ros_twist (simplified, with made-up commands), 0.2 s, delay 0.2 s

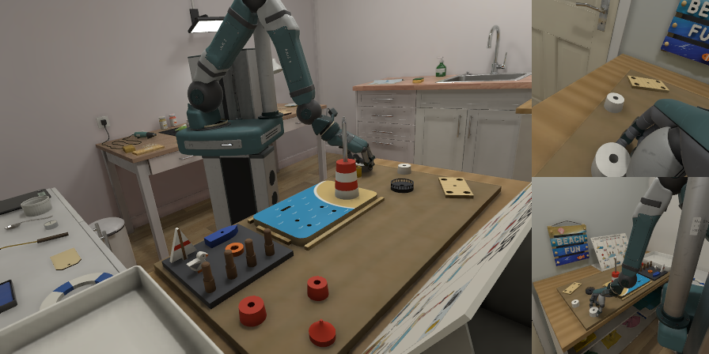R 10 488 894, -38 19 -91, 46 89 0, 25, tips 15 18 124, 15 73 126, 6 43 74. Base. Camera 1003 603 1239, -86 -39 -34, -37 92 -12

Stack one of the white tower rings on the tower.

twist: {linear: {x: 0.000, y: 0.001, z: 0.009}, angular: {x: 0.00, y: 0.00, z: 0.00}}
gripper: {position: 0.008}
thumb: {thumb_x: 0.003, thumb_y: 0.015, thumb_z: -0.001}
index: {index_x: -0.001, index_y: -0.015, index_z: -0.003}
middle: {middle_x: 0.000, middle_y: 0.000, middle_z: -0.006}
cmd_vel: {linear: {x: 0.000, y: 0.000}, angular: {z: 0.00}}
